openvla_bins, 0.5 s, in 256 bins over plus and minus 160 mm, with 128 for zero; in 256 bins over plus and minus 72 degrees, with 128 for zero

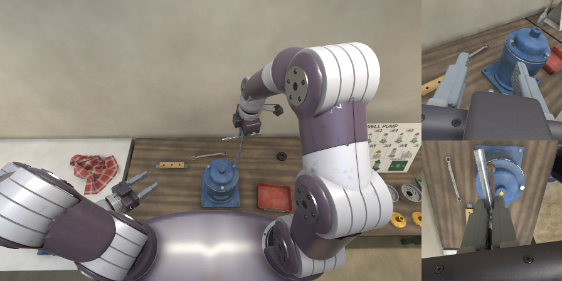R 118 -17 723, 0 54 84, 23 82 -53, 9. L -233 154 769, 67 -43 60, 72 57 -40, 56. Base. Camera 1062, 0 -55 -84

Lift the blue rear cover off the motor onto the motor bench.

203 156 100 128 128 128 0 179 77 185 103 112 135 152 128 128 128
